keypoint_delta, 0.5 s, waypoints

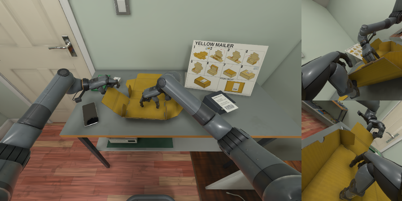R -11 537 470, -3 100 1, -98 -3 19, 52, tips 19 -5 123, 27 84 126, 6 44 74, -13 40 65. L -201 456 514, 60 76 24, -71 65 -26, 25, tips 18 -18 109, 26 -74 109, 6 -44 75, -13 -41 67. Base. Head 0 47. Camera 555, 0 73 69, 100 0 0

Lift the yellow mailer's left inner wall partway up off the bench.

R497521499501499500509502497t498505501i501509500m500500500r500500500 L603458512448523478439556476t501497500i500500500m500500500r500502499
